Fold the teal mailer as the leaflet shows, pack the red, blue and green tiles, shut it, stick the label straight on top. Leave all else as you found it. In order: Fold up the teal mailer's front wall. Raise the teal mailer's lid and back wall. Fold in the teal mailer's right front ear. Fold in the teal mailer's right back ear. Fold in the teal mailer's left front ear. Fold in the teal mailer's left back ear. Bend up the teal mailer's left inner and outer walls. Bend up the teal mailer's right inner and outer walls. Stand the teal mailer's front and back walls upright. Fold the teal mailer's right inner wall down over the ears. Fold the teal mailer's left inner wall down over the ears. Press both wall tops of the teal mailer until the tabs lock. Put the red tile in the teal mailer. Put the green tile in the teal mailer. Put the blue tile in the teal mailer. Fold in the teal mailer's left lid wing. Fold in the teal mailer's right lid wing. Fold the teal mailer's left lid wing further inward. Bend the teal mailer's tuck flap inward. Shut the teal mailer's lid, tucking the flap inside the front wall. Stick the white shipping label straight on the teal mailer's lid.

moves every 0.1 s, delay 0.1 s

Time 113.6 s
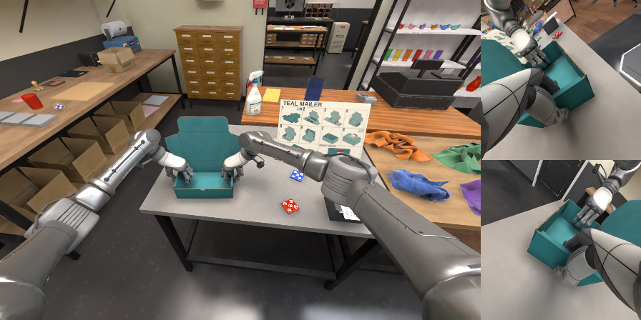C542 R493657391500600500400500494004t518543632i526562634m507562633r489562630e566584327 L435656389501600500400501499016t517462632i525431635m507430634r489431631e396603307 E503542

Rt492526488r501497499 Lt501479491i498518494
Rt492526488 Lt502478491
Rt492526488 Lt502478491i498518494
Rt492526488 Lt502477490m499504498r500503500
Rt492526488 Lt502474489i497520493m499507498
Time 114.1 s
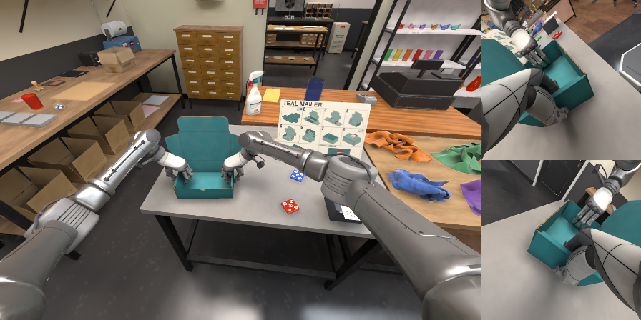C542 R493657391500600500400500494004t517543632i524562634m507562633r489562630e566584327 L435656389501600500400501499012t517460632i525433635m507432634r489432630e396603307 E503542

Rt492527488 Lt502474489i497520493
Rt492527487m500494497 Lt502474488r500504499
Rt492527487 Lt502475489i498519493m500505499
Rt492527487 Lt502474487m500506498
Rt492527487 L502504498500500498500t502473487
Rt492527487 L501504498500500495500t502473487i497519492
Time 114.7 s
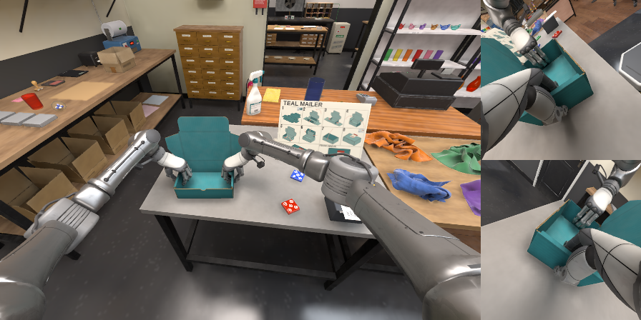C542 R493657391500600500400500494004t517543632i524562634m507562633r489562630e567584327 L434657389500600500400500499004t518457631i525438635m506436633r489436630e396603307 E503542

Rt492527488 L501504498500500494500t502473487
Rt492527488 L501504498500500494500t501473487
Rt492527487 L501504498500500494500t501474487
Rt492527487 L501503498500500494500t501474487
Rt492527487 L501503498500500493500t501474487m500506497r500503499
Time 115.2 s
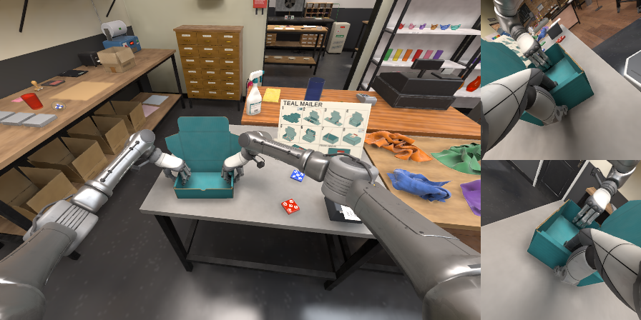C542 R493657391500600500400500494004t517543632i524562634m507562633r489562630e567584327 L434657389509600501400509498003t518456631i525437635m506436633r489435630e396604306 E503542

Rt492527487 L501503498500500494500t501475488
Rt492527487 L502503498500501496500t501475488m500507497
Rt492527487 Lt500475488
Rt492527487 Lt500476488
Rt492527487 L503502498500500500500t500476488
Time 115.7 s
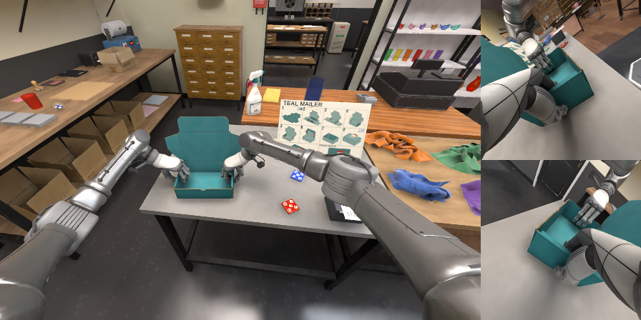C542 R493657391500600500400500494004t517543632i524562634m507562633r489562630e567584327 L434657389517599501401517499003t518456631i525437635m506436633r489435630e396604306 E503542

Rt492527487 L503503498500500503500t500476488m500507496
Rt492527487 L504503498500500506500t500476488r500504499
Rt492527487 L504503498500500507500t500476489
Rt492527487 L504504498500500508500t500476489
Rt492527487 L504504498499500508500t500476489
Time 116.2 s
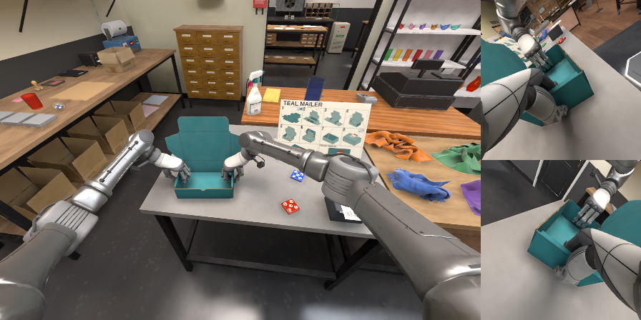C542 R493657391500600500400500494004t517543632i524562634m507562633r489562630e567584327 L434657389509600501400509499003t518456631i525437635m507436633r489436630e396604306 E503542

Rt492527487 L504505498499500508500t500476489r500504499
Rt492527487 L503505498500500505500t500475488
Rt492527487 Lt500475488
Rt492527487 Lt500474488i497518492
Rt492527487 Lt500474488
Rt496520492i498485494m499496498r500498500 Lt499480492i498514495m499505498r500503499
R501504498500503500500t497507497i499495498m500498499r500499500 L502504498t500493498i499505499m500502500r500501500
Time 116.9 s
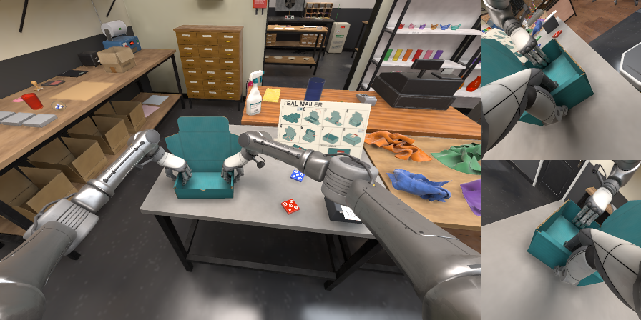C542 R493657391500600500400500494004t517543632i524562634m507562633r489562630e567584327 L434657389500600501400500498004t518457631i525438635m507437632r489436630e396603306 E503542

R500503497500505500500t500499500i500501500m501500500r500501500 L502503498t500501500i500499500m500499500r500499500
R500503497m500501500 L502502498
R499501498i500501500m500501500 L502500498i500499500m500498500r500498500
R499498498t500500499i500501500m500501500r500501500 L502497498t500500499i500499500
R499497497t500499499i500503500m500503500r500503500 L502496498500500500500t500501499i500497500m500497500r500497500
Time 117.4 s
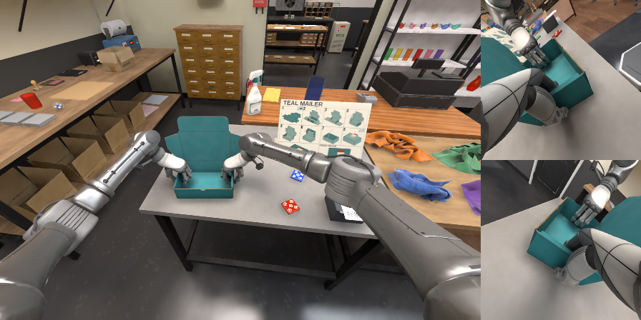C542 R493658390500600500400500498008t517540632i524564634m508564633r489563630e569584326 L435657388500600500400500498008t517460632i525436635m507436633r489436630e396604305 E503542

R500497497t499492500i500508501m500508501r500509500 Lt499508501i500491500m500492501r500492500
Rt498486501i500511501m499511501r500511500 L502497499t498514502i500489500m500488502r500489501
Rt498486502m499509502r499510501 Lt497514502
Rt499492502 Lt499508501i500495500m500495501
Rt500498501 Lm500500501
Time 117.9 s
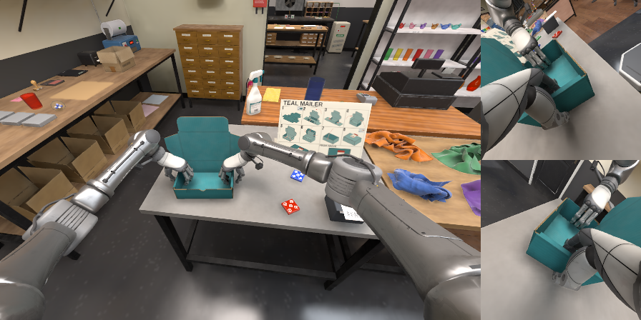C542 R492657390500600500400500498028t515529633i524573635m507573634r489573631e569584326 L435656388500600500400500498028t515470633i525427635m507425634r489426631e396603305 E503542

Ri500501500r500501500
Rm500501500 L501499498
R502498496
L501498498
L501498498
R501499498
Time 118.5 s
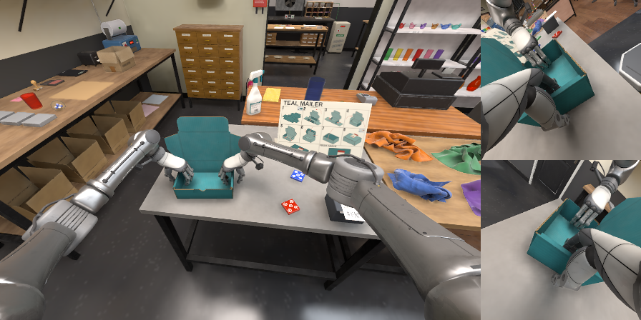C542 R493657389500600500400500498036t514525634i524576635m507577635r489577631e570584326 L435656388500600500400500498036t514476634i525423635m507424635r489423631e396604305 E503542

hold
R501497498 L501498499
R501486498 L501487499
R501473499 L501474498
R501465499 L501465498
R502464498e506479507 L501465498
